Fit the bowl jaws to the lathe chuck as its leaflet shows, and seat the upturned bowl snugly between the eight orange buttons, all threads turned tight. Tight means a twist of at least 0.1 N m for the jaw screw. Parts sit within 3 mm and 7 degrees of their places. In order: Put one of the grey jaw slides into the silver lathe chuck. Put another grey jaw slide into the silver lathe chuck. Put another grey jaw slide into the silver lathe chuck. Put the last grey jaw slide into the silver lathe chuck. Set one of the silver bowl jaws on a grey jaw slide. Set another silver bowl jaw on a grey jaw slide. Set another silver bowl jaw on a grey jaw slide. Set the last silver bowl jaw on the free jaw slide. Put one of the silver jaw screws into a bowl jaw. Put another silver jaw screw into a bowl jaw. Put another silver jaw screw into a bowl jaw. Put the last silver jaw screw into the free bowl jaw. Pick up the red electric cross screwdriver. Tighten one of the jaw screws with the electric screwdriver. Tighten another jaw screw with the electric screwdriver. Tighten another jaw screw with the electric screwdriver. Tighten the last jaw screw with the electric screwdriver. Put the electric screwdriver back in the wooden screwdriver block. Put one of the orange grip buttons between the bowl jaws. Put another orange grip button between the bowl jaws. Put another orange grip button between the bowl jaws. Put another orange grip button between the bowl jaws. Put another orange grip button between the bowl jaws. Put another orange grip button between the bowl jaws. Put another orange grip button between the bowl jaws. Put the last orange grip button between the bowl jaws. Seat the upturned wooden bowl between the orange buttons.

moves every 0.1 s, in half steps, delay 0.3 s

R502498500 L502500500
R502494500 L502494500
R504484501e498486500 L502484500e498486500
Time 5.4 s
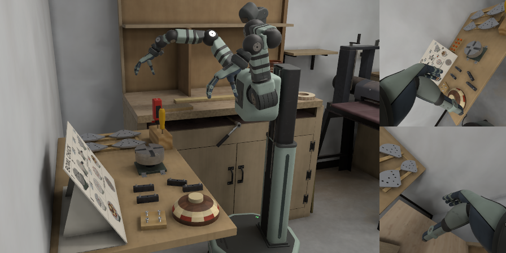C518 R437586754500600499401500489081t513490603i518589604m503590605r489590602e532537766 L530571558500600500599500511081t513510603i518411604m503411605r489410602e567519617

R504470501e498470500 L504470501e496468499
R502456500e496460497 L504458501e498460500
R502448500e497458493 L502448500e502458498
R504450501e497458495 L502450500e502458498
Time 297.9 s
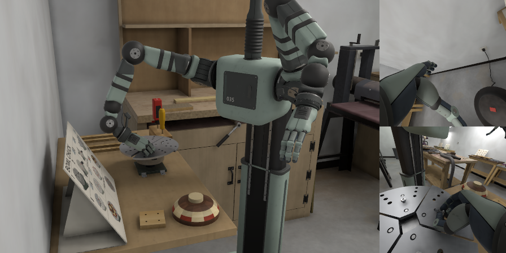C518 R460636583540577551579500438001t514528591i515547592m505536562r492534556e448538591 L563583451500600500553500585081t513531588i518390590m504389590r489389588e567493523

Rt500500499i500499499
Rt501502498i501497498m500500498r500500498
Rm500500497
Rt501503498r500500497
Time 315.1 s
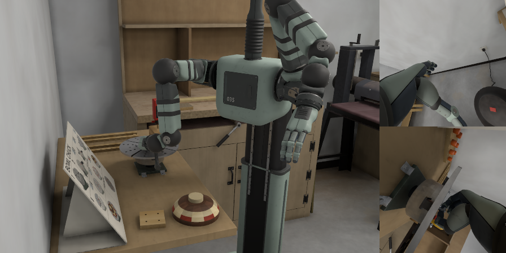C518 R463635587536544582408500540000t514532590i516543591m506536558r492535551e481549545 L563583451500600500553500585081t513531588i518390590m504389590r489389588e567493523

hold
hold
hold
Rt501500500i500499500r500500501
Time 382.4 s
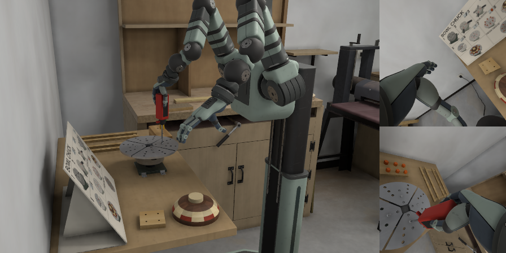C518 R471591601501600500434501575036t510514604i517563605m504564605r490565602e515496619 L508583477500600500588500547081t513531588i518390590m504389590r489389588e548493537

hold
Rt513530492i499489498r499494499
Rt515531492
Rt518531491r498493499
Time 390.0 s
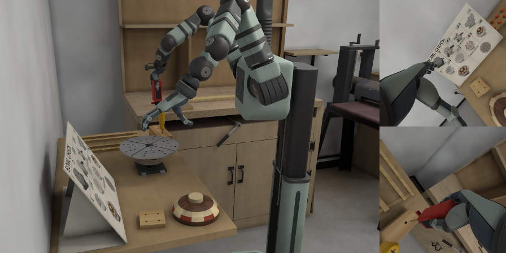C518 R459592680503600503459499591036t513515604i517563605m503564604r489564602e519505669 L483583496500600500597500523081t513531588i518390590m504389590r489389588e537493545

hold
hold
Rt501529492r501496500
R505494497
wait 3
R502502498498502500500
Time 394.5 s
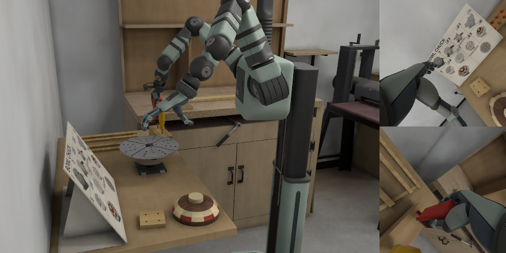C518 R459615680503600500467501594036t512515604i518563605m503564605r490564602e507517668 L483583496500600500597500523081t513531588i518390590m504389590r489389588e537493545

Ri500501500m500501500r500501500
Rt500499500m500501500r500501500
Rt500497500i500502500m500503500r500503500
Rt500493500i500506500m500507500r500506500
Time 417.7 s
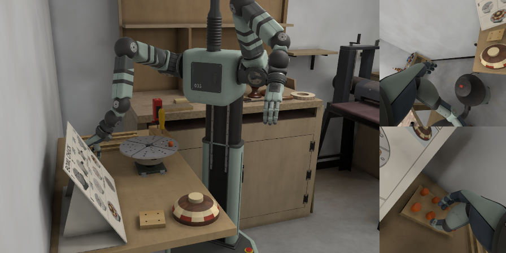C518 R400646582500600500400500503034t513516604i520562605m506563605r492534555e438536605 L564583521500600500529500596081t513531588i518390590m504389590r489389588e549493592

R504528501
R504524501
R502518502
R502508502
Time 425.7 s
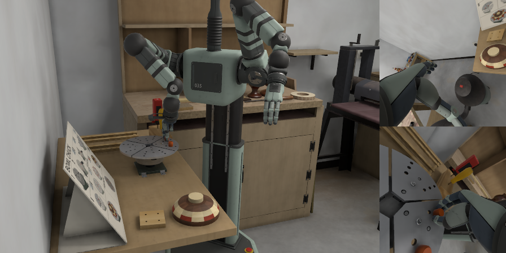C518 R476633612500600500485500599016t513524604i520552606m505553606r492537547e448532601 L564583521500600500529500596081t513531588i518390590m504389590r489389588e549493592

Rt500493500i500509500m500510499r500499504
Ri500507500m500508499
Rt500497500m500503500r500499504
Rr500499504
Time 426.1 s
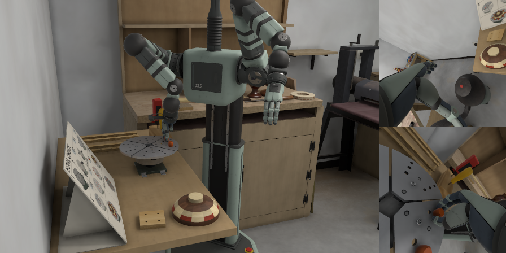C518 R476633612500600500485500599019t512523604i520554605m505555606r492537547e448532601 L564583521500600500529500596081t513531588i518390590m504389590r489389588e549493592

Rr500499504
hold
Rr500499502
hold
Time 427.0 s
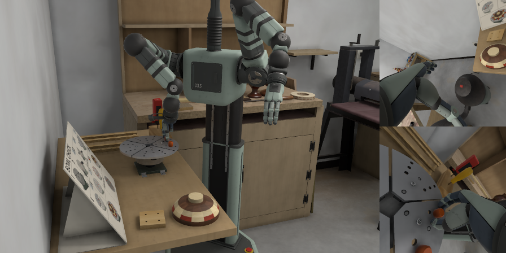C518 R476633612500600500485500599032t512517604i520561606m505561606r492534555e448532601 L564583521500600500529500596081t513531588i518390590m504389590r489389588e549493592

R487470502500496500500
R471472500500490500500t500499500i500501500m500501500
R449480498500482500500
R429490496500474500500e494480517
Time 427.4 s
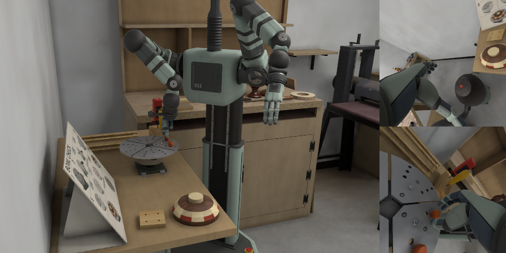C518 R475628612500600500485500599032t512517604i520561606m505561606r492534555e447529603 L564583521500600500529500596081t513531588i518390590m504389590r489389588e549493592

R409500494500466500500e493486513
R396506491500460500500e494488511
R392510490500460502500
R392510490498460502500
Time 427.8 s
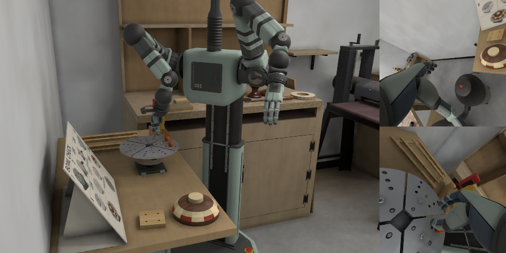C518 R462625611501600500469500595033t512516604i520562606m505562606r492534555e446523607 L564583521500600500529500596081t513531588i518390590m504389590r489389588e549493592

R392512490498458500500
R392516490500458500500
R394524490500460502500
R398534489498462502500
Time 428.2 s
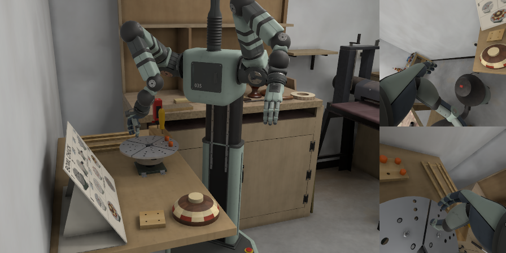C518 R435627608501600500438501579033t512516604i520562606m505562606r492534555e442521611 L564583521500600500529500596081t513531588i518390590m504389590r489389588e549493592

R402544490498462500500
R408550491500464500500
R420550492500470502500
R434544493498474502500
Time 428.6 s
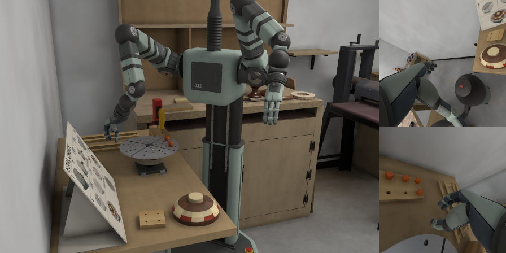C518 R414633606501600500420501560033t512516604i520562606m505562606r492534555e437524612 L564583521500600500529500596081t513531588i518390590m504389590r489389588e549493592

R454534497498482502500
R472524498498488500500
R488512500
R498504502
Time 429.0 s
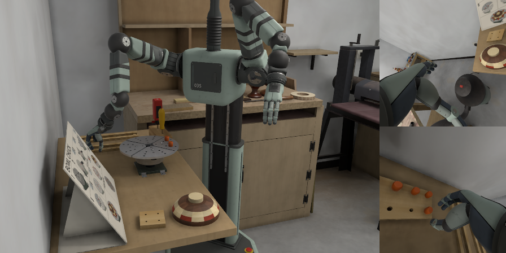C518 R397644604501600501409500541033t512516604i520562606m505562606r492534555e430532613 L563583521500600500529500596081t513531588i518390590m504389590r489389588e549493592

hold
R502500500
hold
hold
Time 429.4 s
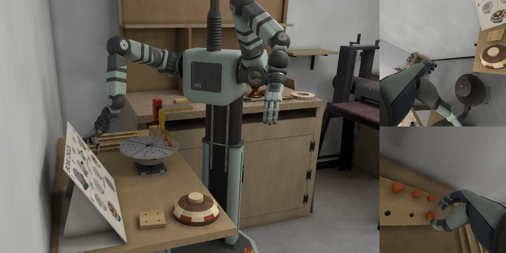C518 R394646604501600500407501537033t512516604i520562606m505562606r492534555e428535614 L564583521500600500529500596081t513531588i518390590m504389590r489389588e549493592

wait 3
R504506503500500502500
R504514503
R504522501
R504528501
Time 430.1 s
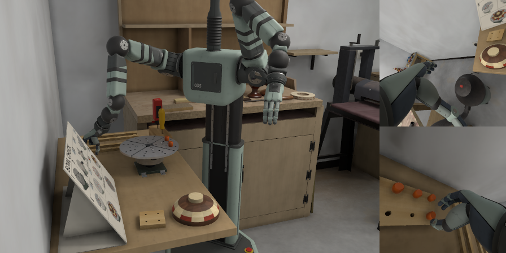C518 R395647604500600500407500537033t512516604i520562606m505562606r492534555e428536613 L564583521500600500529500596081t513531588i518390590m504389590r489389588e549493592

R504526503
R502516502
R502506500
hold
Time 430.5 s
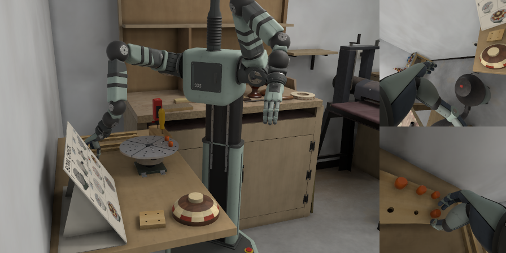C518 R395652604500600500407500537033t512516604i520562606m505562606r492534555e428540611 L564583521500600500529500596081t513531588i518390590m504389590r489389588e549493592

R502500502
Rt500502500i500497500m500497500
Rt500505500i500494500m500494500
hold
Rt500505500i500494500m500494500
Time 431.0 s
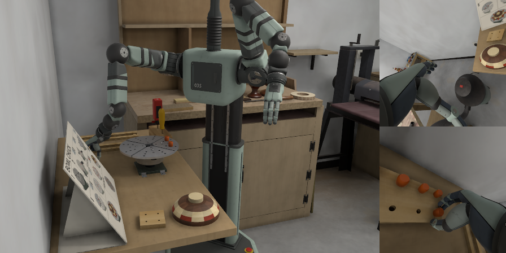C518 R395654604500600500407500537033t512517604i520562606m505562606r492534555e428542611 L564583521500600500529500596081t513531588i518390590m504389590r489389588e549493592

Rt500504500i500494500m500494500
Rt500504500i500494500m500494500
Rt500504500i500494500m500494500
Rt500504500m500498500
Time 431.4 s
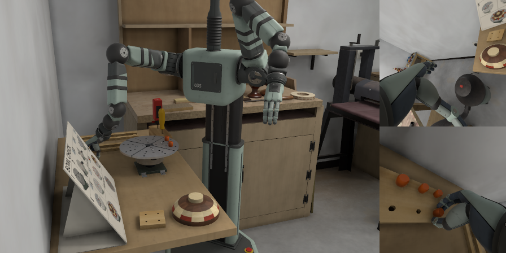C518 R395654604500600500407500537021t512522604i520555606m505555606r492534555e428542611 L564583521500600500529500596081t513531588i518390590m504389590r489389588e549493592

Rt501506498i499496498m500496498
Rt501513496i498494497m500494496r500500498
Rt502518493i498491496m500491495
Rr500500497
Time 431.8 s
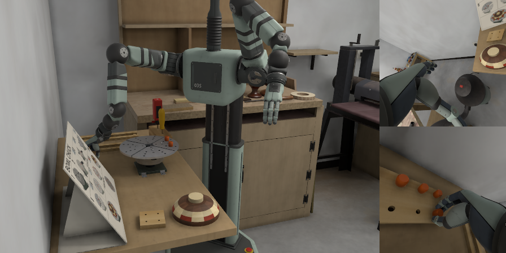C518 R395654604500600500407500537015t512524605i520551606m505551606r492534555e428542611 L564583521500600500529500596081t513531588i518390590m504389590r489389588e549493592

Rt502517494i499490497m500491496
Rr500500498
Rr500500498
hold
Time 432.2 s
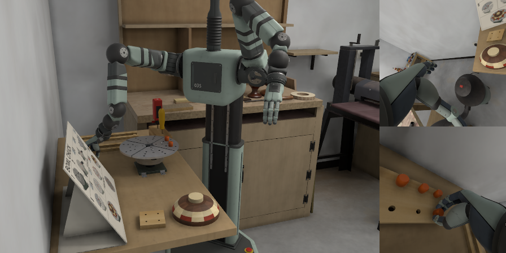C518 R395654604500600500407500537012t513526604i520550605m505551605r492534553e428542611 L564583521500600500529500596081t513531588i518390590m504389590r489389588e549493592

R502494500m499490496r500500498
R502488500
R502478502r500501498
R504468503
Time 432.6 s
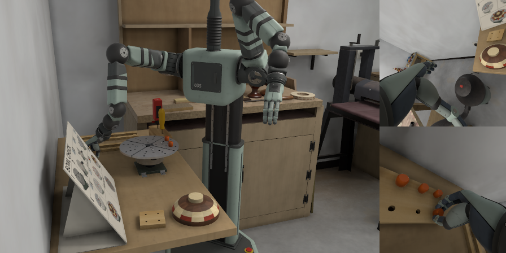C518 R395654604500600500407500537012t513525604i521550605m506551605r492534550e428542611 L564583521500600500529500596081t513531588i518390590m504389590r489389588e549493592

R511460504500506500500
R523452507500512500500r500501499
R543448511500518502500
R562446517500528502500
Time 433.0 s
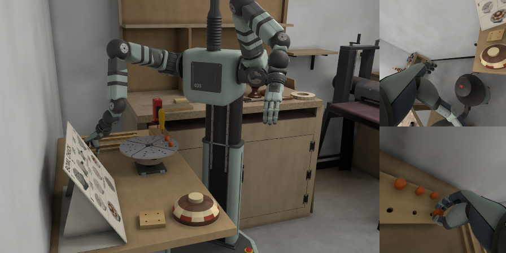C518 R396648604500600500408500538012t513525604i521550605m506551605r492535548e429538612 L564583521500600500529500596081t513531588i518390590m504389590r489389588e549493592

R578444520502536500500
R589444522502542500500
R597448524500544500500
R601454527500546500500e517472508
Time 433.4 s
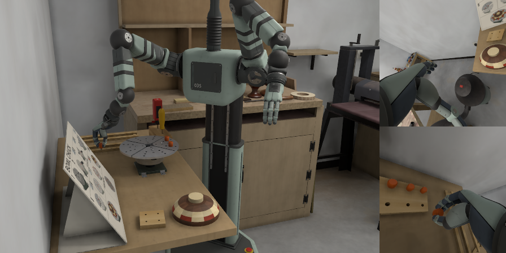C518 R407637606500600499416500554012t513525604i521550605m506551605r492536548e432529613 L564583521500600500529500596081t513531588i518390590m504389590r489389588e549493592

R604464530500548498500e513482505
R606476530500548498500e512490500
R606486530500548500500e505500495
R604496530500548498500
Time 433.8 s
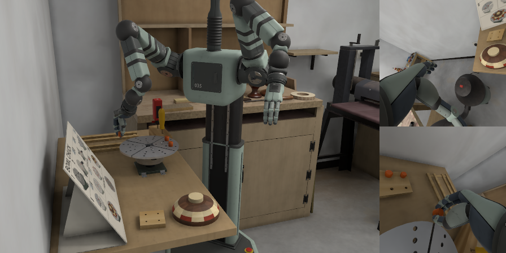C518 R428626611499600499439500579012t513525604i521550605m506551605r492536548e438520614 L564583521500600500529500596081t513531588i518390590m504389590r489389588e549493592

R590504527500542498500
R573508521502534498500
R552510515500524498500
R531510510500514498500
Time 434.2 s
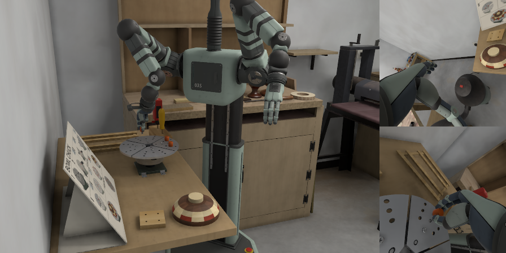C518 R451624618499600499470500595012t513525604i521550605m506551605r492536548e439519614 L564583521500600500529500596081t513531588i518390590m504389590r489389588e549493592

R515508507
R505506503
hold
hold
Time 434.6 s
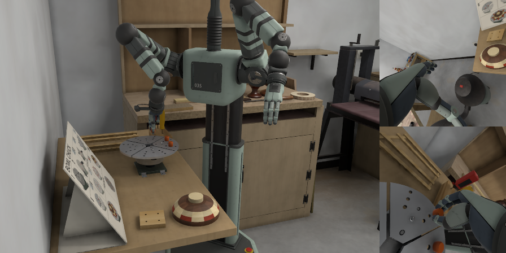C518 R461626620499600501486499599012t513525604i521550605m506551605r492536548e438523612 L564583521500600500529500596081t513531588i518390590m504389590r489389588e549493592

R500500502
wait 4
R500502502
R500506502
R500508502
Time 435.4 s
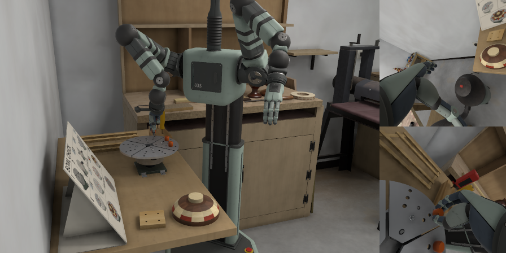C518 R461626620500600501486499599012t513525604i521550605m506551605r492536548e438524612 L564583521500600500529500596081t513531588i518390590m504389590r489389588e549493592

R500508502
R500508502
R502508502
R502510502
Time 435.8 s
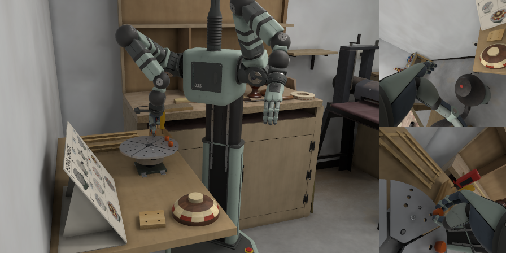C518 R461628620500600500486499599012t513525604i521550605m506551605r492536548e438525611 L564583521500600500529500596081t513531588i518390590m504389590r489389588e549493592

R500510502
R500508502
R502508502
R502510502
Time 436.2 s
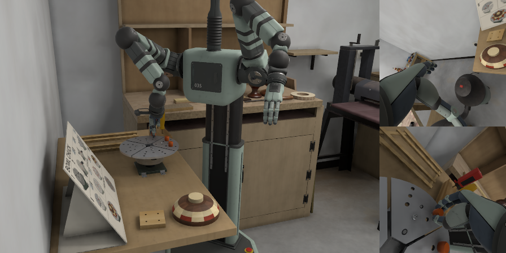C518 R461630620500600501486499599012t513525604i521550605m506551605r492536548e438526610 L564583521500600500529500596081t513531588i518390590m504389590r489389588e549493592

R502508502
R502506502498500500500
hold
hold
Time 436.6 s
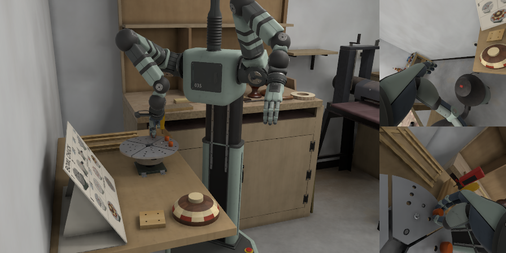C518 R461632620500600501485499599012t513525604i521550605m506551605r492536548e439529608 L564583521500600500529500596081t513531588i518390590m504389590r489389588e549493592

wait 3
Rt501509498i498495498m499495498
Rt499500500i500499500m500499500
Rt500499500i500501500m500501500
hold
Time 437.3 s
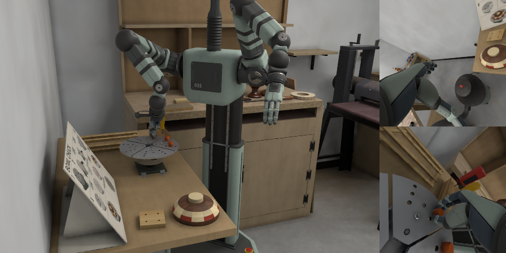C518 R461633620500600500486500599012t513525604i521550605m506551605r492536548e438529608 L564583521500600500529500596081t513531588i518390590m504389590r489389588e549493592

R500500500t500499500i500501500m500501500
Ri500501500m500501500
Rt500495500i500505500m500505500
Rt500492500i499511499m500511499r500499504
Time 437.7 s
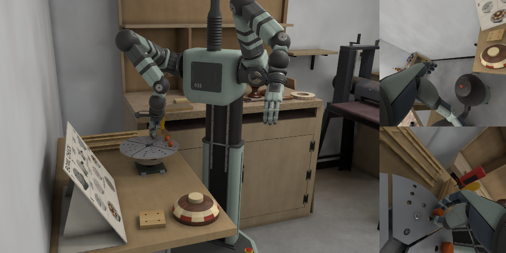C518 R461633620500600500486500599016t513524604i521552606m505552606r492536548e438529608 L564583521500600500529500596081t513531588i518390590m504389590r489389588e549493592

Rt500494500r500498505
Rt500497500i499505499m500505499r500498505
Ri499501500r500499504
Rm500499500r500500503
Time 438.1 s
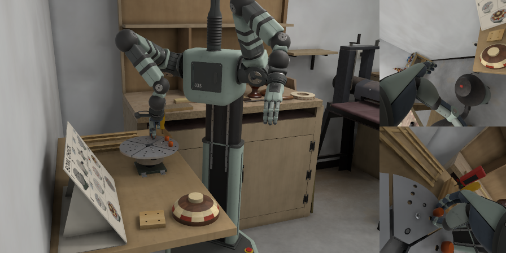C518 R461633620500600500486500599028t513518604i521559605m506560605r492535549e438529608 L564583521500600500529500596081t513531588i518390590m504389590r489389588e549493592

hold
hold
R502494502
R502488502
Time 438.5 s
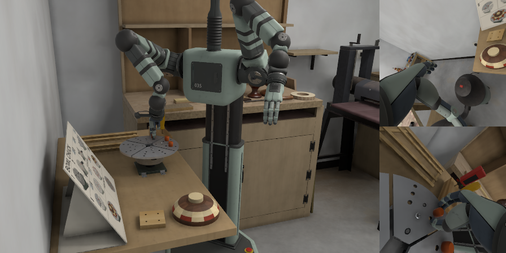C518 R461633620500600500486500599033t513517604i520562605m505562605r492533555e438529608 L564583521500600500529500596081t513531588i518390590m504389590r489389588e549493592

R500480502
R496474501500498500500
R488472498500492500500
R476472489500484500500
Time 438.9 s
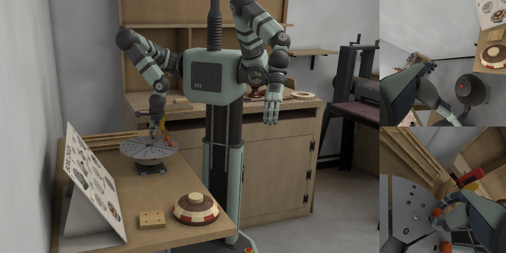C518 R461630620500600500486500599033t513517604i520562605m505562605r492534555e438527610 L564583521500600500529500596081t513531588i518390590m504389590r489389588e549493592

R453478478500470500500
R435490470500458500500
R418502461500448500500
R406508452500440500500
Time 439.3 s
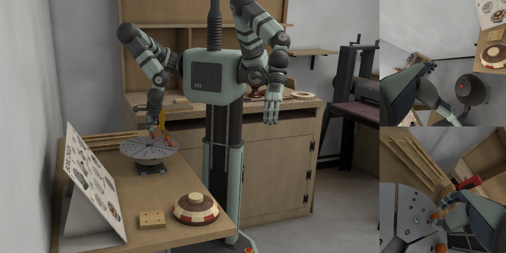C518 R455625617500600500472500596033t513517604i520562605m505562605r492534555e440520612 L564583521500600500529500596081t513531588i518390590m504389590r489389588e549493592

R402512449500436500500e508508489
R403516447500434502500e497512493
R405520448500434502500
R405526448498434500500
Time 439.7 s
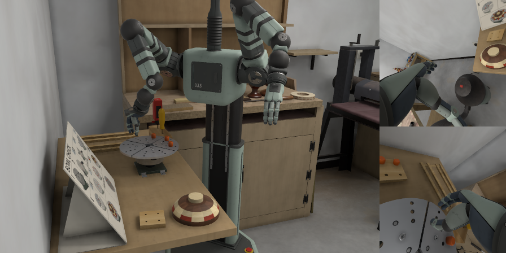C518 R437626608501600500439500579033t513517604i520562605m505562605r492534555e444519611 L564583521500600500529500596081t513531588i518390590m504389590r489389588e549493592

R407534446498434500500
R409540447498434500500
R413542447498434500500
R416544450498436500500
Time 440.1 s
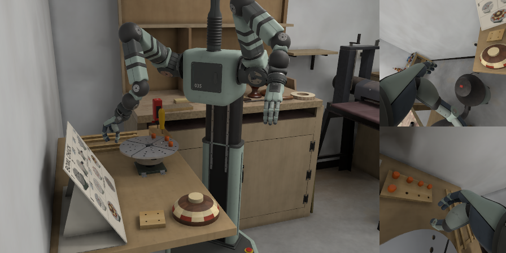C518 R416631596501600500408500540033t513517604i520562605m506562605r492534555e442522610 L564583521500600500529500596081t513531588i518390590m504389590r489389588e549493592

R427542456498444500500
R442536466498454500500
R458526477498466502500
R477518485498478502500
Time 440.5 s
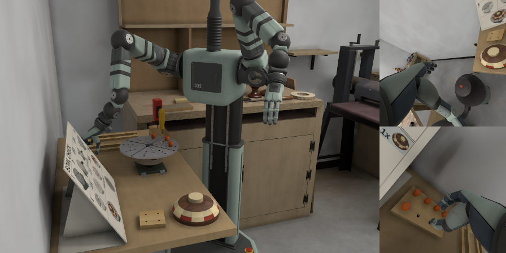C518 R394641584500600501401501487033t513517604i520562605m506562605r492534555e431531613 L563583521500600500529500596081t513531588i518390590m504389590r489389588e549493592

R491512494498488500500
R498506500
hold
hold
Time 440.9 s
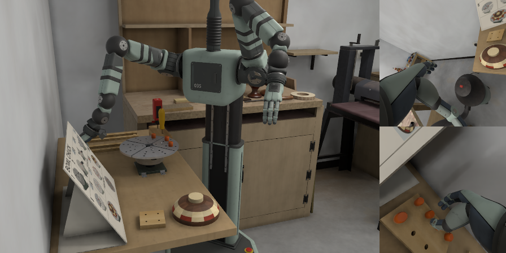C518 R388646580500600501405500469033t513517604i520562605m506562605r492534555e427536614 L563583521500600500529500596081t513531588i518390590m504389590r489389588e549493592

hold
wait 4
R504506501
R504514501
R502522500
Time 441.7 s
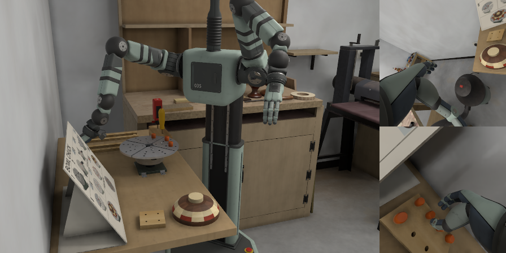C518 R388646580500600500405500469033t513517604i520562605m506562605r492534555e427536614 L564583521500600500529500596081t513531588i518390590m504389590r489389588e549493592

R502528500498500498500
R504524501
R502516500
R502508502
